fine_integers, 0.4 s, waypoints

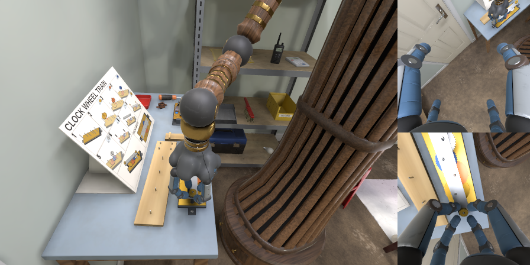R 582 111 77, 0 0 -100, -18 98 0, 30, tips 0 -25 179, 25 0 179, 0 25 179, -25 0 179. L 426 566 582, 49 -16 -86, -27 -96 2, 195, tips 0 110 179, 110 0 179, 0 -110 179, -110 0 179. Camera 720 447 575, -31 -73 -61, -94 35 6
58185,11121,7653,-2829,31253,-14,3022,0,-2493,17878,2485,40,17857,-44,2489,17863,-2512,17,17882,42649,56615,58178,29145,-3988,8030,19540,0,10979,17881,10985,1,17878,2,-10986,17877,-10987,1,17877

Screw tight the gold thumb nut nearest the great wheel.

58248,11128,7708,-15362,27443,46,2998,0,-2481,17873,2523,41,17861,-44,2467,17858,-2547,23,17902,42663,56604,58176,29156,-3994,8042,19540,0,10980,17881,10987,1,17877,2,-10987,17877,-10987,1,17877
